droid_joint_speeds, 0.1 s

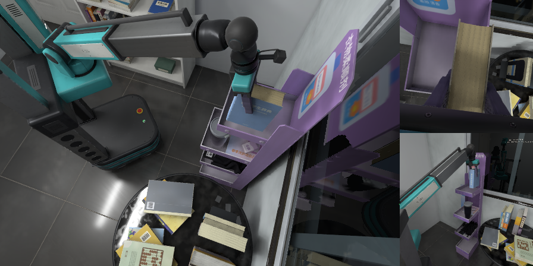R joints 52 118 320 2 -100 -8, 558 -650 1245, 20 -22 -95, -70 -71 2, 50. Torso joints 591. Camera 238 -911 1904, 17 33 -93, 90 -44 1

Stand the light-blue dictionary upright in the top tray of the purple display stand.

[-0.26, -0.03, 0.041, -0.08, 0.03, 0.24, 0.68, 0.000]
